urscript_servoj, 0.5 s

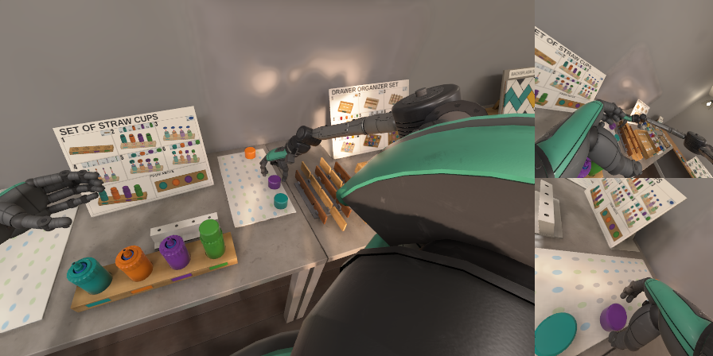R joints 74 74 -109 69 133 -26 -52, 478 -506 57, -1 0 -100, 95 31 -1, 61, tips 15 9 125, 24 86 125, 6 86 125, -10 40 65, -21 39 59. L joints 43 35 -43 87 132 -58 12, 453 -3 341, -60 -80 -6, -80 60 2, 82, tips 15 2 124, 21 -95 125, 4 -95 125, -12 -96 122, -27 -93 108. Torso joints 388. Base. Head -44 42. Camera 66 -58 612, 52 -52 -68, -70 -72 1
servoj([1.2977, 1.2886, -1.9006, 1.2111, 2.3257, -0.4539, -0.9040]) # right
rq_move(92) # right
set_thumb([0.015, 0.009, 0.125]) # right
set_index([0.024, 0.086, 0.125]) # right
set_middle([0.006, 0.086, 0.125]) # right
set_ring([-0.010, 0.040, 0.065]) # right
set_little([-0.021, 0.039, 0.059]) # right
servoj([0.7533, 0.6167, -0.7589, 1.5269, 2.2976, -1.0100, 0.2142]) # left
rq_move(36) # left
set_thumb([0.015, 0.002, 0.124]) # left
set_index([0.021, -0.095, 0.125]) # left
set_middle([0.004, -0.095, 0.125]) # left
set_ring([-0.012, -0.096, 0.122]) # left
set_little([-0.027, -0.093, 0.108]) # left
set_torso([0.388])
set_base([0.000, 0.000, 0.0000])
set_head([-0.7731, 0.7411])

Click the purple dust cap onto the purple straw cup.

servoj([1.1989, 1.2435, -1.8494, 1.1478, 2.4151, -0.4291, -0.9999]) # right
set_thumb([0.015, 0.008, 0.125]) # right
set_index([0.024, 0.084, 0.125]) # right
set_middle([0.006, 0.085, 0.125]) # right
set_ring([-0.010, 0.041, 0.066]) # right
rq_move(37) # left
set_middle([0.004, -0.096, 0.125]) # left
set_ring([-0.012, -0.095, 0.122]) # left
set_little([-0.028, -0.097, 0.106]) # left
set_head([-0.7711, 0.7412])
